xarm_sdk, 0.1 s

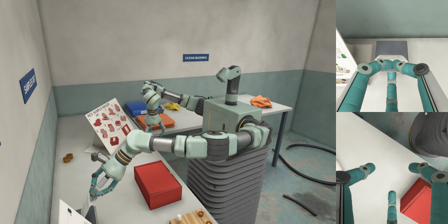R 395 -220 182, -11 -21 -97, 1 98 -21, 72, tips 0 -44 147, 38 22 147, -38 22 146. L 782 131 179, 69 -3 -72, 32 -88 35, 0, tips 0 8 145, 7 -3 144, -8 -5 145. Base. Camera 831 783 701, -44 -83 -33, -89 46 2
right.set_servo_cartesian([395.0, -220.0, 181.7, -167.7, -6.0, 178.4])
right.set_gripper_position(434)
right.move_thumb(0.0, -44.2, 146.6)
right.move_index(38.2, 21.8, 146.6)
right.move_middle(-38.4, 22.5, 146.4)
left.set_servo_cartesian([782.5, 131.0, 179.0, 154.2, -36.9, 36.1])
left.set_gripper_position(1)
left.move_thumb(0.0, 8.3, 145.3)
left.move_index(6.5, -2.6, 143.8)
left.move_middle(-7.6, -4.9, 144.6)
base.move(0.0, 0.0, 0.0)

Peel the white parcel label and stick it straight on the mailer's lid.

right.set_servo_cartesian([394.8, -219.8, 181.8, -167.7, -6.0, 178.4])
right.move_thumb(0.0, -44.0, 146.9)
right.move_index(38.3, 21.9, 147.0)
right.move_middle(-38.2, 22.2, 146.4)
left.set_servo_cartesian([782.9, 130.7, 197.5, 154.2, -36.9, 36.1])
left.set_gripper_position(0)
left.move_thumb(0.0, 5.2, 143.8)
left.move_index(3.3, -2.2, 142.4)
left.move_middle(-4.1, -1.6, 142.2)
base.move(0.1, -0.1, 0.0)
